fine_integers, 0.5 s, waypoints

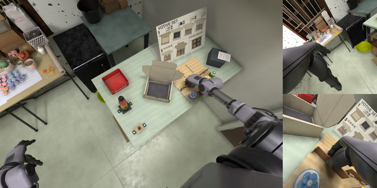R 332 -555 36, 5 -1 -100, 100 -1 5, 0, tips 15 39 124, 21 54 125, 5 51 125, -11 40 65, -27 38 58. L 487 386 229, 0 0 -100, -100 0 0, 96, tips 15 12 123, 26 -105 124, 5 -106 125, -16 -106 122, -40 -102 103. Base. Camera 205 -34 930, 29 -22 -93, -60 -80 0
33160,-55535,3557,22022,21872,450,0,1538,3866,12379,2103,5399,12504,500,5052,12499,-1132,3990,6454,-2712,3782,5788,48672,38627,22911,-22209,22216,-1,9600,1502,1198,12309,2592,-10543,12443,500,-10620,12530,-1612,-10634,12168,-3972,-10203,10318,0,0,0

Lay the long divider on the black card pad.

33158,-55544,7406,22023,21871,456,0,1638,5407,11856,2004,4622,12248,500,4288,12135,-1138,3993,5859,-2716,3782,5371,48682,38620,22888,-22212,22218,-2,9600,1502,1198,12309,2592,-10543,12444,500,-10619,12530,-1612,-10634,12168,-3972,-10203,10318,0,-2,1
